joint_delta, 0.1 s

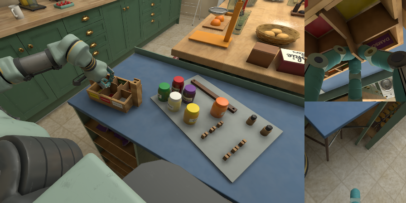R joints 131 26 100 126 24 129 54, 289 -435 199, 64 52 -57, 54 -83 -15, 142, tips 0 -82 147, 71 41 147, -71 41 147. L joints 123 101 -120 118 -135 84 99, 396 548 82, 46 12 -88, -21 98 3, 4, tips 0 13 147, 7 -4 146, -8 -5 146. Torso joints 284. Base. Head 38 46. Camera 87 50 521, 55 42 -72, 61 -79 0

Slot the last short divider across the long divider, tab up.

R500501500500500500500500 L505481571502507592449514t500509500i511493500m491495500 B500500500
